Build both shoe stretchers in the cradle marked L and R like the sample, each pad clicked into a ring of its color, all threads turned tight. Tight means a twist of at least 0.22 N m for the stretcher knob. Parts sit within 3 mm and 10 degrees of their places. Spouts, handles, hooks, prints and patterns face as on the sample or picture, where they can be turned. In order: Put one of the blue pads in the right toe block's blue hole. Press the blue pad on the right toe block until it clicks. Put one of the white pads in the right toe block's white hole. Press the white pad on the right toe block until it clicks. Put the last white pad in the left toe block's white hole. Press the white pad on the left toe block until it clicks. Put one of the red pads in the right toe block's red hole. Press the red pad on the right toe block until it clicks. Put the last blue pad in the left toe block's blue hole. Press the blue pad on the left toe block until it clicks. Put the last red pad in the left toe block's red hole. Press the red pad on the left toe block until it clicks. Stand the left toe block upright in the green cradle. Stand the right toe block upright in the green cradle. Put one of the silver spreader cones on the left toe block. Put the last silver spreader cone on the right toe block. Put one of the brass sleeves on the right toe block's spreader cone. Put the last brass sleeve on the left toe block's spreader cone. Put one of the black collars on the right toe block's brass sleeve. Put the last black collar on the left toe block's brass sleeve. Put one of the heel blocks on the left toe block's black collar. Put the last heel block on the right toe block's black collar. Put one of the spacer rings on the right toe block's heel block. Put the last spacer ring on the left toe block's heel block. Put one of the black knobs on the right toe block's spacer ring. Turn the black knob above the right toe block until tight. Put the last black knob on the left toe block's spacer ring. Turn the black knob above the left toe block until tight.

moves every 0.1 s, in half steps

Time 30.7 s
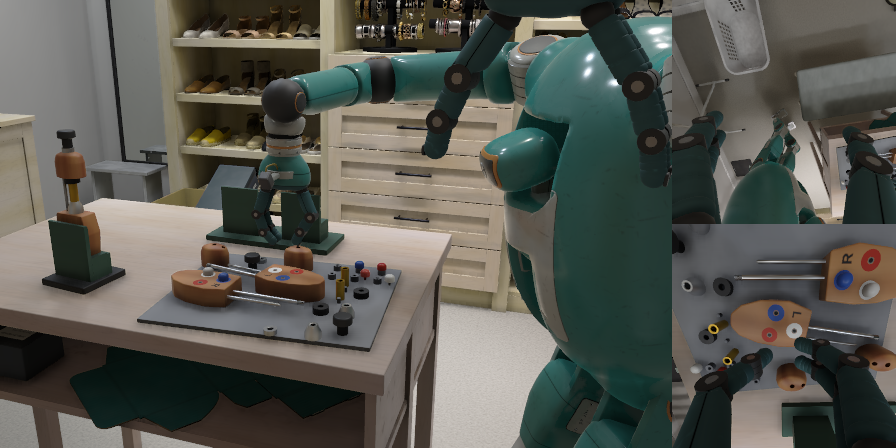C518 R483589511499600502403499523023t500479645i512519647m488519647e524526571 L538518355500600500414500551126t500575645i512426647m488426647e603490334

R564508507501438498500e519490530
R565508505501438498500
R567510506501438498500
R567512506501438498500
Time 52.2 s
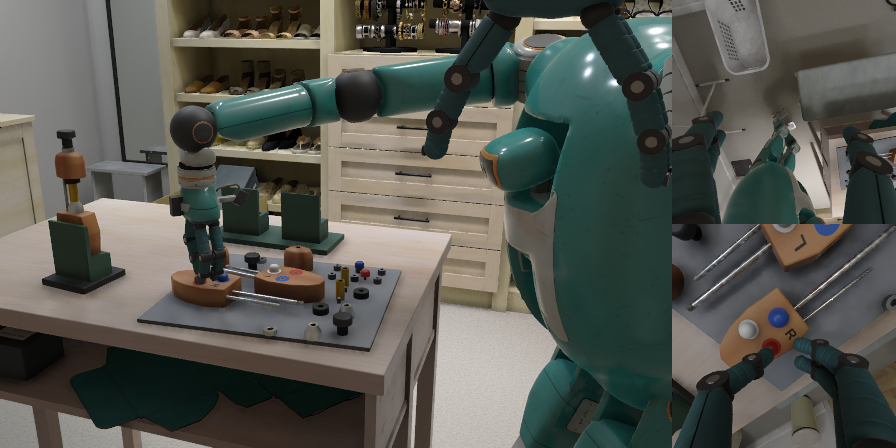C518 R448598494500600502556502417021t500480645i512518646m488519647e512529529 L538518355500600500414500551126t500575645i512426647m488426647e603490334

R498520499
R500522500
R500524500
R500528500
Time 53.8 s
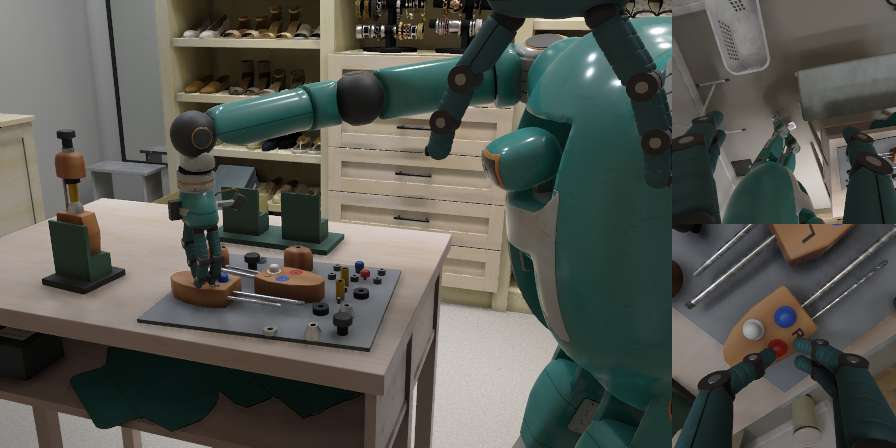C518 R447600494499600503556503417018t500483645i512518646m488519647e512530527 L538519355500600500414500551126t500575645i512426647m488426647e603490334

R502540501
Rt500487505
hold
Rt500486505
Rt500485505
R505536497t500484505i500501500m500501500
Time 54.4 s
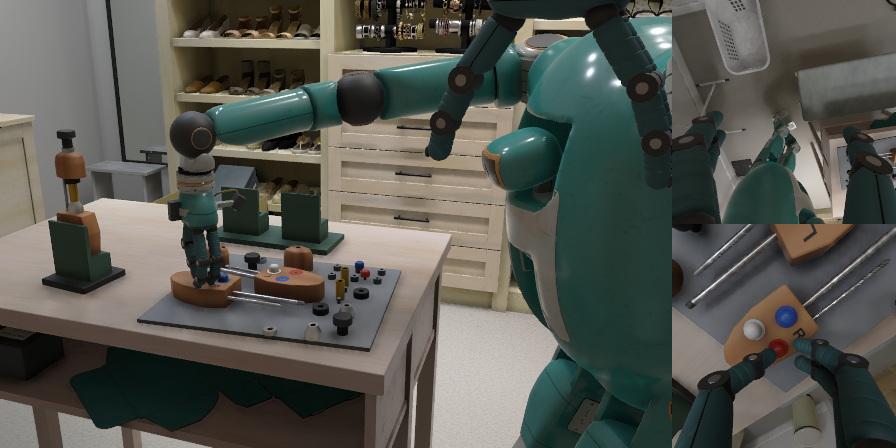C518 R447600494498600503556503417018t500483644i512518646m488519647e512530527 L538519355500600500414500551126t500575645i512426647m488426647e603490334

R505526497
R496504501500500500500t500491503m500499500 L496500501
Rt500492503m500499500 L496502501
Rt500496501
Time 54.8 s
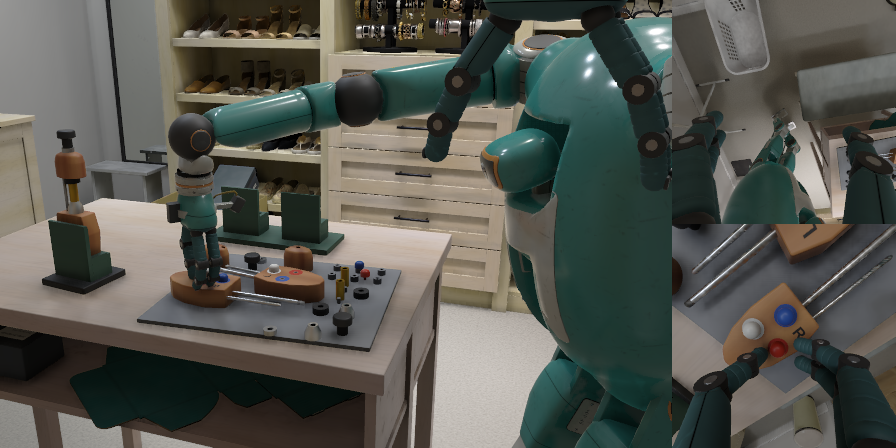C518 R446601494498600504556504417029t500473648i512519646m488519647e512531527 L538519355500600500414500551126t500575645i512426647m488426647e603490334

Rt500499500
Rt500502500
R501504502t500502499m500501500
R502496501t500504499
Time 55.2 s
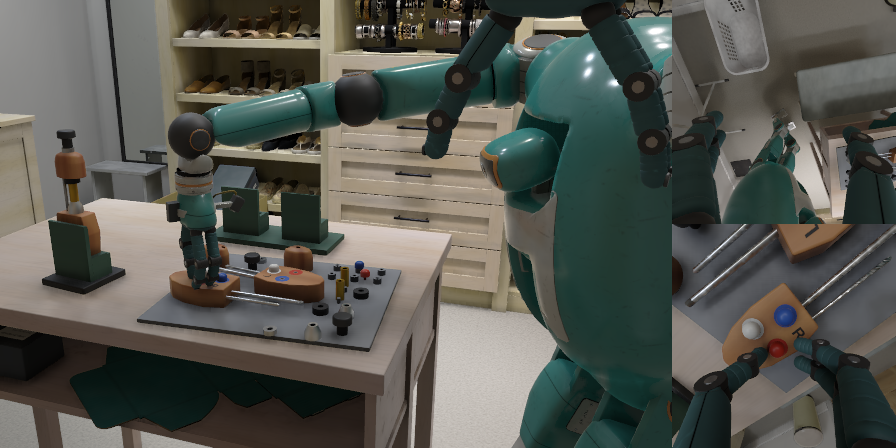C518 R446601494498600503556504417028t500473648i512519646m488519647e512530527 L538518355500600500414500551126t500575645i512426647m488426647e603490334

R502482501t500504498
R503464503500496500500t500504498
R511456505500488500500t500504498
R533462517499480498500
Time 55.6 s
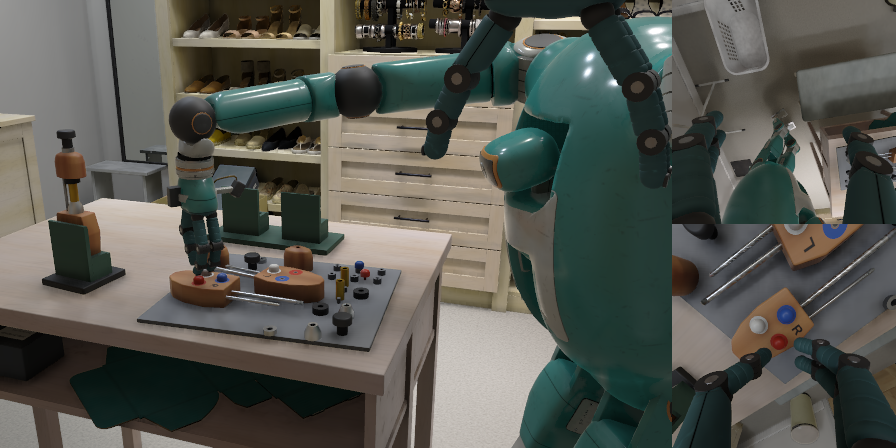C518 R447593495498600503559504420024t500478646i512519646m488519647e512527531 L538518355500600500414500551126t500575645i512426647m488426647e603490334

R556472530499474498500
R572486540501468498500
R581496545501466498500e524492600
R585506546499464496500e528494593
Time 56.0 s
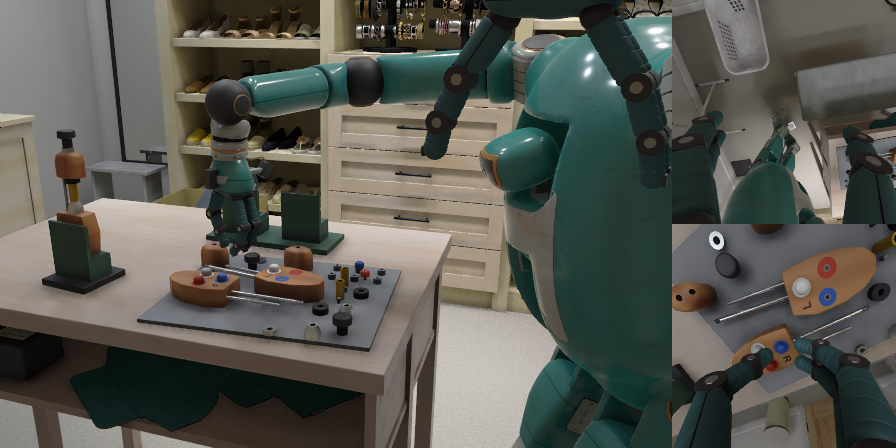C518 R461588503498600503576503435022t500479645i512519646m488519647e515524553 L538519355500600500414500551126t500575645i512426647m488426647e603490334

R585510544499464496500e533498586
R585516544499464496500e537500578
R585516546499464498500
R585518546501464498500
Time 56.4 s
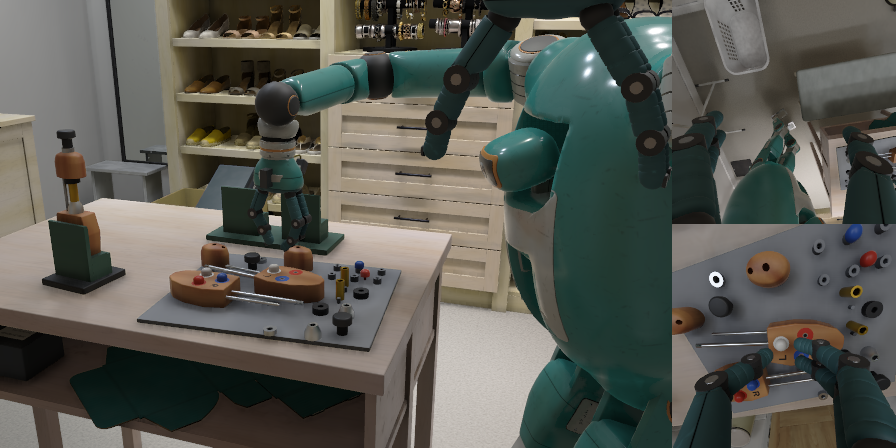C518 R480590512499600501591502459022t500479645i512519646m488519647e524524572 L538518355500600500414500551126t500575645i512426647m488426647e603490334

R585520544501464498500
R583522544499464496500
R583524544499464496500
R580524543499466498500
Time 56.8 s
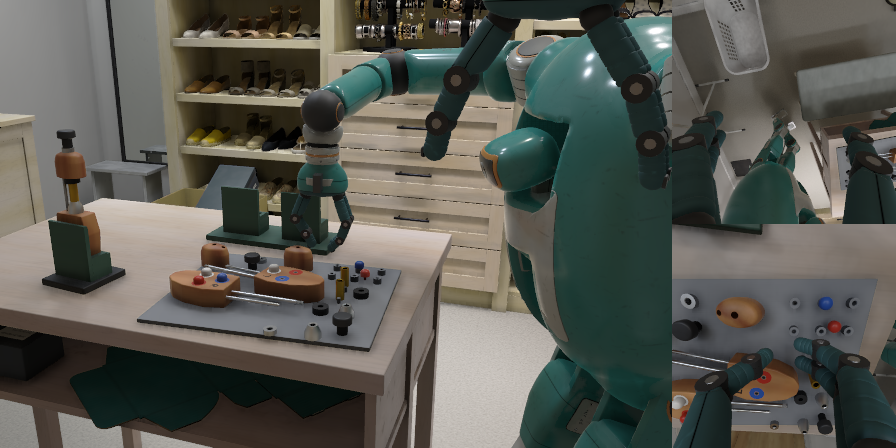C518 R499595522500600501599500485022t500479645i512519646m488519647e535523585 L538519355500600500414500551126t500575645i512426647m488426647e603490334

R574524539499468498500
R558520530501474498500
R540516521500482500500
R523510513500490500500
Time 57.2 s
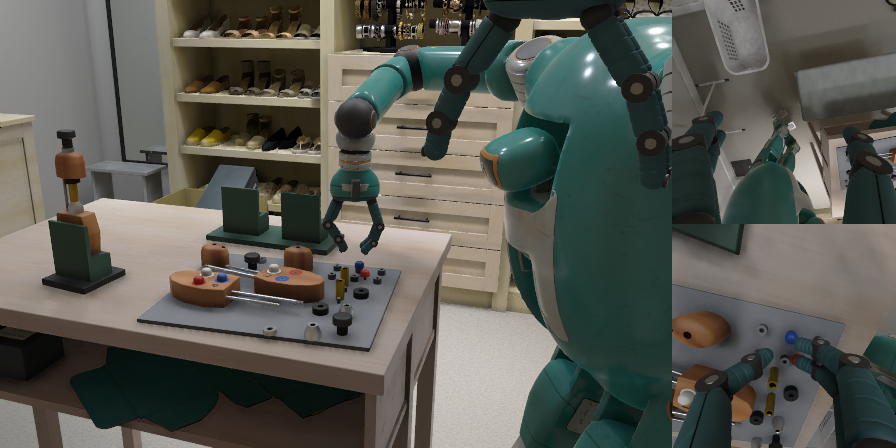C518 R513599528500600500600500505022t500479645i512519646m488519647e544522593 L538519355500600500414500551126t500575645i512426647m488426647e603490334

R512506508501496498500
hold
hold
R500502500
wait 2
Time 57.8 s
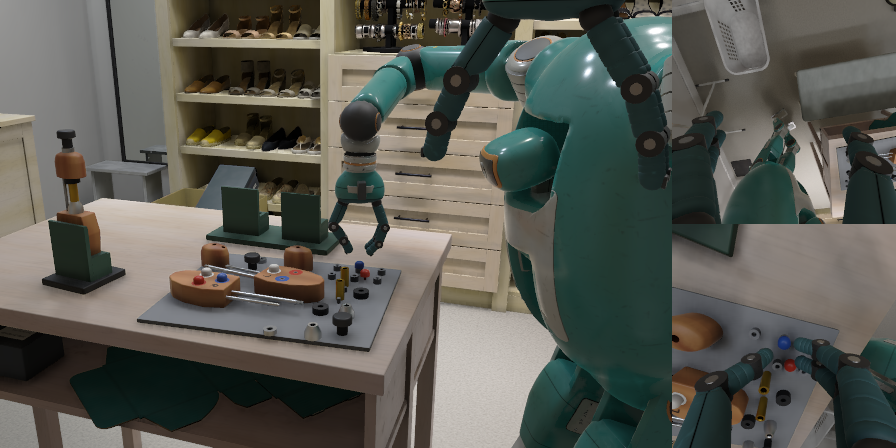C518 R514600529501600501600499507022t500479645i512519646m488519647e545522594 L538519355500600500414500551126t500575645i512426647m488426647e603490334

hold
R498510499500498500500
R498520499502498501500
R500526500
